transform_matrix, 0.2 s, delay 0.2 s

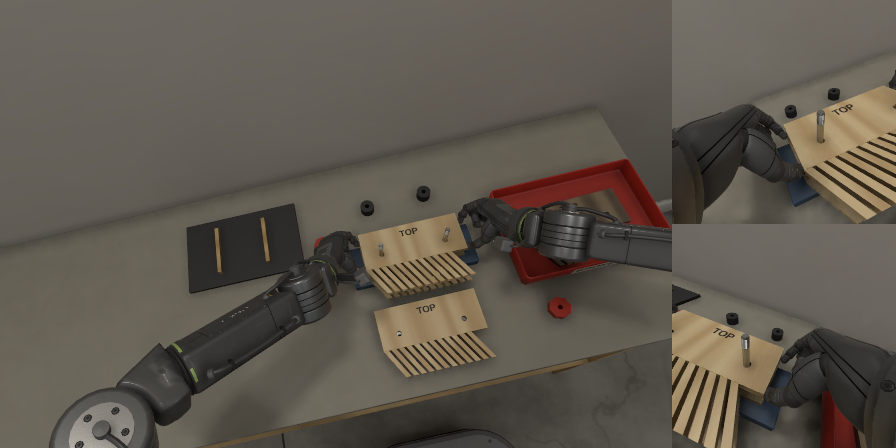R 564 -107 58, 1 47 -88, 100 -2 0, 26, tips 14 13 104, 13 66 105, 5 36 62, -8 34 56, -18 32 50. L 564 101 58, 1 -47 -88, -100 -1 0, 26, tips 15 -13 105, 13 -67 106, 6 -36 62, -8 -34 55, -18 -32 50. Base. Camera 268 114 814, 44 2 -90, -19 -97 -11
right matrix: 0.018 1.000 0.007 0.564 0.884 -0.019 0.468 -0.107 0.468 -0.003 -0.884 0.058; gripper: 0.026; thumb: 0.014 0.013 0.104; index: 0.013 0.066 0.105; middle: 0.005 0.036 0.062; ring: -0.008 0.034 0.056; little: -0.018 0.032 0.050
left matrix: 0.012 -1.000 0.006 0.564 -0.884 -0.014 -0.467 0.101 0.467 0.001 -0.884 0.058; gripper: 0.026; thumb: 0.015 -0.013 0.105; index: 0.013 -0.067 0.106; middle: 0.006 -0.036 0.062; ring: -0.008 -0.034 0.055; little: -0.018 -0.032 0.050
base: 0.000 0.000 0.000

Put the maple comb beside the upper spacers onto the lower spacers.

right matrix: 0.024 1.000 0.009 0.564 0.882 -0.025 0.471 -0.121 0.471 -0.003 -0.882 0.055; gripper: 0.025; thumb: 0.026 0.014 0.104
left matrix: 0.017 -1.000 0.008 0.564 -0.883 -0.019 -0.470 0.116 0.470 0.001 -0.883 0.055; thumb: 0.024 -0.013 0.104; index: 0.013 -0.066 0.105; little: -0.018 -0.033 0.049
